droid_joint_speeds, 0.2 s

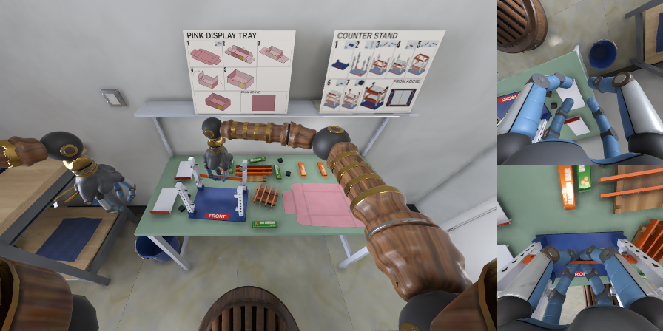R joints 8 83 -92 85 83 -87 -140, 656 140 127, 0 1 -100, -79 -62 0, 8, tips 0 -14 178, 13 -1 177, -1 13 177, -13 1 177. L joints 90 110 -106 124 98 -66 -36, 476 520 187, 0 0 -100, -42 91 0, 47, tips 0 33 179, 33 0 179, 0 -33 179, -33 0 179. Torso joints 319. Base. Head 0 46. Camera 117 4 764, 69 0 -72, 0 -100 0

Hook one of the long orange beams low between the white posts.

[0.00, -0.02, -0.01, 0.03, -0.02, 0.01, -0.08, 1.00, 0.000, 0.000, 0.000, 0.000, 0.000, 0.000, 0.000, 0.000, 0.000, 0.000, 0.000, 0.000, 0.00, 0.00, 0.00, 0.00, 0.00, 0.00, 0.00, 0.76, 0.000, 0.000, 0.000, 0.000, 0.000, 0.000, 0.000, 0.000, 0.000, 0.000, 0.000, 0.000, 0.000, 0.000, 0.000, 0.00, 0.00, 0.00]
